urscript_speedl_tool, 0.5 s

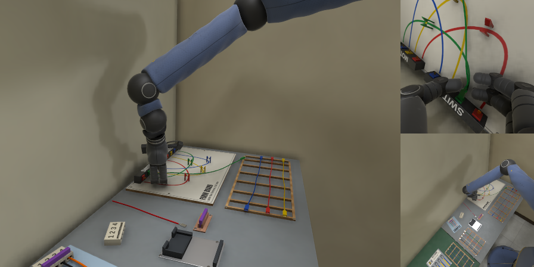R -129 418 927, 1 87 49, 11 49 -87, 17, tips 0 -20 159, 15 20 160, -15 18 158. Base. Camera 446, 1 27 96, 100 -4 0

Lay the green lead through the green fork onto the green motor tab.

speedl(in_tool([0.082, -0.067, -0.097, -0.15, 0.19, 0.40]), a=5)
rq_move(227)
set_thumb([0.000, 0.000, 0.000])
set_index([0.000, -0.005, -0.001])
set_middle([0.000, -0.014, -0.001])
set_base([0.000, 0.000, 0.000])
